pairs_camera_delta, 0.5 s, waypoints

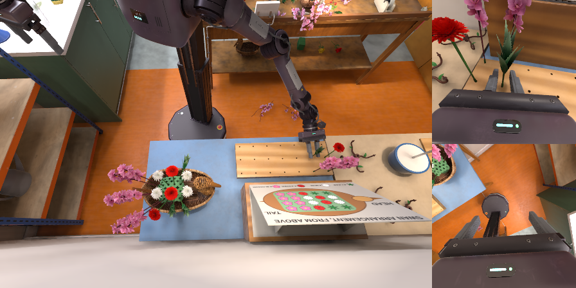R -521 -300 592, 1 38 93, -92 -36 16, 110. L 476 55 958, 16 98 6, -99 17 -2, 24. Base. Camera 960, -2 -38 -92

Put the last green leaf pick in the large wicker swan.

R: position x=+0 y=-2 z=+0 rotation rx=-0.1 ry=+0.0 rz=+0.0 | L: position x=+0 y=-2 z=+0 rotation rx=+0.0 ry=+0.0 rz=+0.0 grip=-24 | base forward=+0 left=+0 turn_left=+0.0
